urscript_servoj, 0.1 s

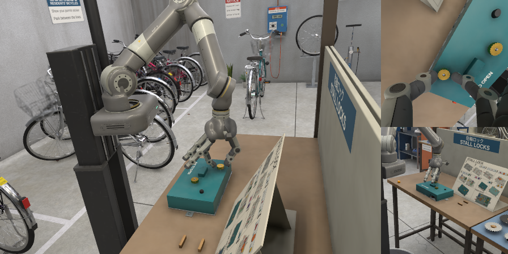R joints -36 49 -60 128 46 54 85, 437 -119 88, -7 -2 -100, -97 -24 7, 27, tips 0 -26 176, 30 123 158, 0 24 178, -30 124 157. Torso joints 851. Base. Camera 490 -1008 599, -15 91 -38, 99 12 -10
servoj([-0.6291, 0.8494, -1.0546, 2.2359, 0.8033, 0.9365, 1.4813])
rq_move(210)
set_thumb([0.000, -0.026, 0.176])
set_index([0.030, 0.123, 0.158])
set_middle([0.000, 0.024, 0.178])
set_ring([-0.030, 0.124, 0.157])
set_torso([0.851])
set_base([0.000, 0.000, 0.0000])

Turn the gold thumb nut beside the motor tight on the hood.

servoj([-0.5778, 0.7596, -0.9590, 2.2572, 0.7545, 0.7867, 1.1219])
rq_move(209)
set_thumb([0.000, -0.027, 0.176])
set_index([0.030, 0.125, 0.156])
set_middle([0.000, 0.025, 0.178])
